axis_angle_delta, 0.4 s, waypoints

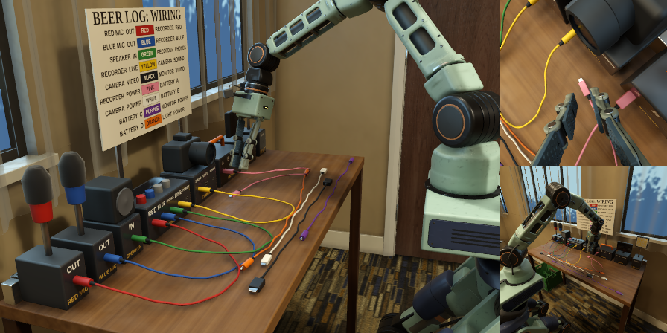R 576 -103 92, 15 32 -94, 90 -44 0, 24. Base. Camera 87 1077 480, 35 -89 -30, -93 -35 -3

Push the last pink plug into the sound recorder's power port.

position: 0.3 0.5 -0.7; rotation: 0.04 -0.04 1.00 7.0
